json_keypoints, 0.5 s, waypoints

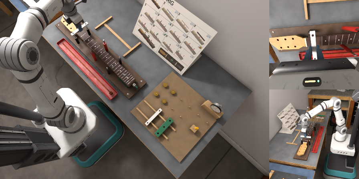R 446 309 124, 0 0 -100, 1 -100 0, 15. Camera 251 -363 891, 20 23 -95, 72 -70 -2
{"arm": {"points": [445.9, 309.0, 243.5, 445.6, 326.0, 123.5, 445.8, 291.3, 123.6]}}

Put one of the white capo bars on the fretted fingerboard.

{"arm": {"points": [447.5, 321.7, 230.0, 447.4, 332.3, 110.0, 447.5, 312.0, 109.9]}}
